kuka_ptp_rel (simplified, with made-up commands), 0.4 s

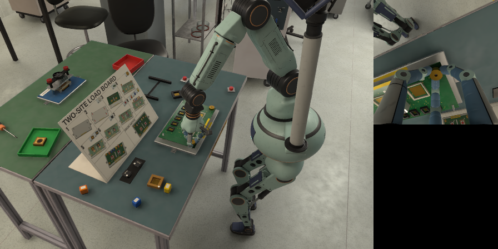R joints -35 21 120 -8 32 15, 322 241 48, 0 0 -100, 89 45 0, 19, tips 0 -17 146, 16 8 146, -15 8 146. Torso joints 275. Base. Camera 161 1122 987, 15 -71 -68, -98 -21 1

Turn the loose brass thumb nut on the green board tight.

PTP_REL {A1 0.07, A2 0.07, A3 -0.10, A4 0.00, A5 0.02, A6 50.21}
GRIP(4.1)
